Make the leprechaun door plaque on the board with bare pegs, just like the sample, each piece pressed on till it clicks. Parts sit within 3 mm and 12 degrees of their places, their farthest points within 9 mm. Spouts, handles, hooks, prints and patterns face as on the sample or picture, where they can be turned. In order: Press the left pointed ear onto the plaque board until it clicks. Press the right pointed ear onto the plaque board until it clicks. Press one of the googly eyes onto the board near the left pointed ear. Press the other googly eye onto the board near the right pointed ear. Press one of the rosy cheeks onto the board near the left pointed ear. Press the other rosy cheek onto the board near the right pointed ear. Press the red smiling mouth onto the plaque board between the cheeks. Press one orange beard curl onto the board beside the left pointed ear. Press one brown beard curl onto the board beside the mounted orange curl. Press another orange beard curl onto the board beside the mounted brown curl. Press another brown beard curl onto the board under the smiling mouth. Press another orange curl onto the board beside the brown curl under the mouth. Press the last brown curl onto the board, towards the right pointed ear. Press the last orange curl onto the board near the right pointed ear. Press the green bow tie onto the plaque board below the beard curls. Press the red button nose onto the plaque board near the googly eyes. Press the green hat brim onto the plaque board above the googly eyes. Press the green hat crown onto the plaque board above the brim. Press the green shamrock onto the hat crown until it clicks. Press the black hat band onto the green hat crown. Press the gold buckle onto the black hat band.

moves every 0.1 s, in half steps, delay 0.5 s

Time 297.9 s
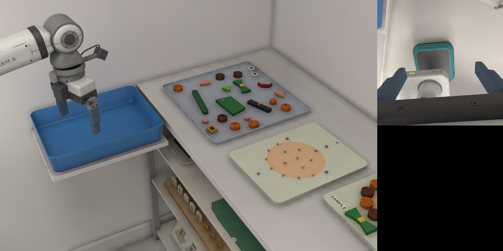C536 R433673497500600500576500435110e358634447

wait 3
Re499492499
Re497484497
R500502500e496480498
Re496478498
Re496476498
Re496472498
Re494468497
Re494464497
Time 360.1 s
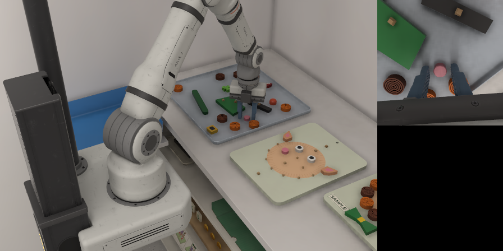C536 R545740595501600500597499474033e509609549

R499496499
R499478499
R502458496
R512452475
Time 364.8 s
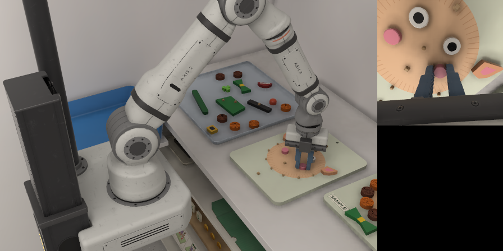C536 R579738529501600500596499472027e528604513

R494464546500516500500
R491474579500526500506
R489486600500534500500
R488494611500538500500
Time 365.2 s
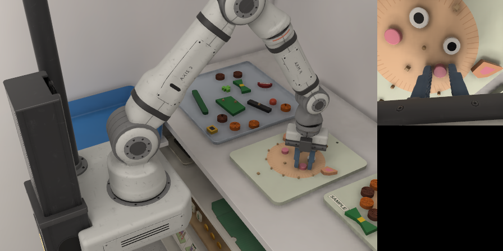C536 R579737529501600500596499472026e527604512

R486498615501540501500
R488500617501540501500
R486500615500540500500
R486500615501542499500
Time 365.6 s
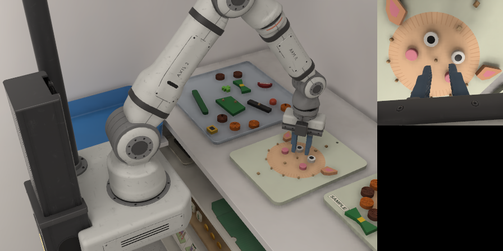C536 R578731540501600500591499459031e523601516

R486500615501542499500
R486500615503540500500
R486500615501540501500
R488500617501542501500
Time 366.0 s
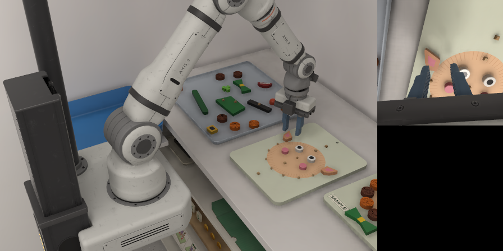C536 R575730567500600500574500432032e521606531

R486500615500542500500
R486500615501540499500
R488500614501540499500
R488500614501540499500
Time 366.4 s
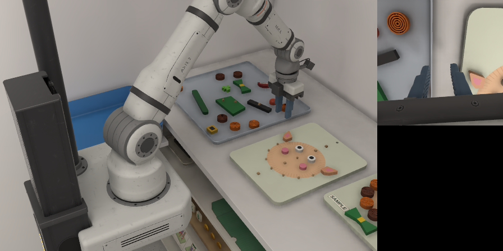C536 R572730588501600500554500416032e520610540

R488500617501542499500
R488502611503542500500
R489504600501540501500
R491506579500534500500
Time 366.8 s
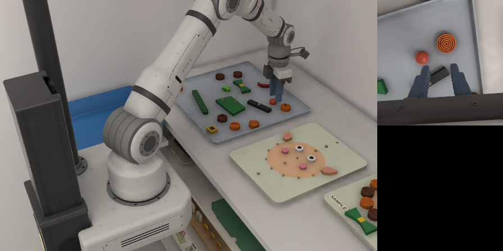C536 R569730612500600500527500404032e518619552

R493510555501526499500
R497508532503516500500
hold
hold
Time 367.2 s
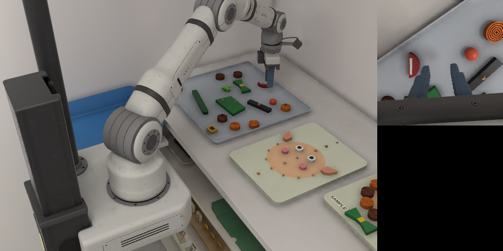C536 R566730638500600500494500400032e517637568

hold
hold
hold
R500520500
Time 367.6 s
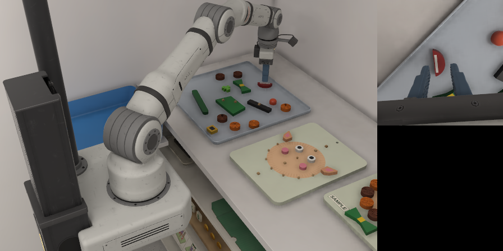C536 R565732646500600501481501402032e517645572

R499536501
R499540501499502499500
R500528500
R499516499500500500500
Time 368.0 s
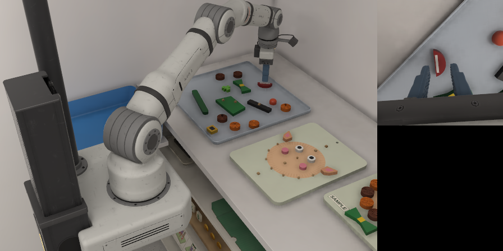C536 R566732646500600501481501402032e517645572

R500508500
R500504500
hold
hold
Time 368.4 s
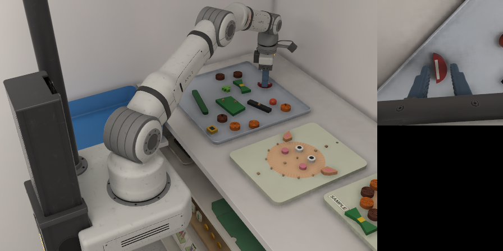C536 R565739646501600500480500402032e517649573

R500498500500500500468
hold
hold
hold
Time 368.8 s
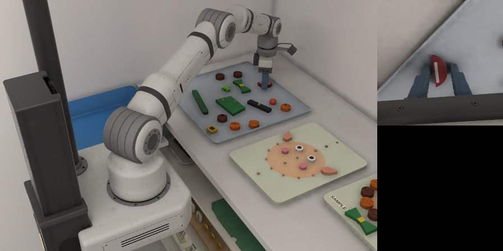C536 R565740646500600500480500402032e518650573

hold
hold
R500496500
R500482500
R500466494
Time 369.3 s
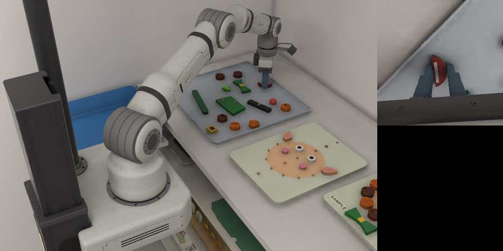C536 R565740646500600500480500402020e518650573

R500456473500506500500
R500458446500512500500
R499468416500518500500
R499480398500522500500
R501490388500524500500
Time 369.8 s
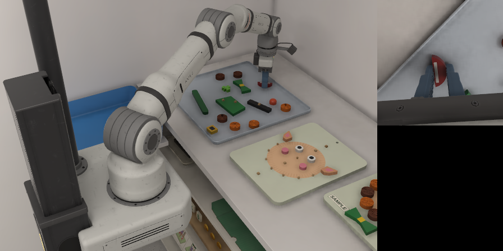C536 R565738646500600500480500402019e517648572

R499496387499524501500
R499500387499524501500
R501500388499524501500
R501500388500524500500
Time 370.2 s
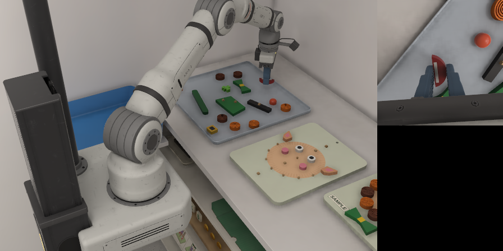C536 R565731634501600501471501404019e516630563

R501500388500524500500
R499498387497524500500
R499498387497524500500
R501500388500524500500
